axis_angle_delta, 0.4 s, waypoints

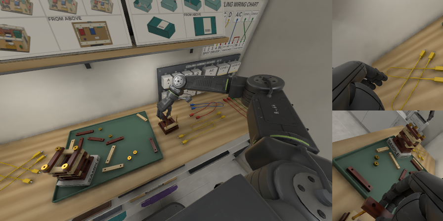R 498 -199 122, 0 0 -100, -8 100 0, 11, tips 13 27 104, 20 50 105, 6 51 105, -9 34 48, -18 34 43. L 401 520 203, 0 0 -100, -97 -26 0, 81, tips 13 10 103, 18 -89 104, 3 -90 105, -11 -90 102, -24 -88 86. Base. Head -25 44. Camera 127 -34 563, 65 -30 -69, -42 -91 0

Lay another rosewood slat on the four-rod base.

right position: 0.0 0.1 -4.3; gripper: 0.0; thumb: 0.2 1.7 -0.6; index: -0.2 -1.0 -0.3; middle: -0.1 -0.8 -0.3; ring: 0.0 0.0 0.0; little: 0.0 0.0 0.0
left thumb: 0.0 0.0 0.0
base: 0.0 0.0 0.0
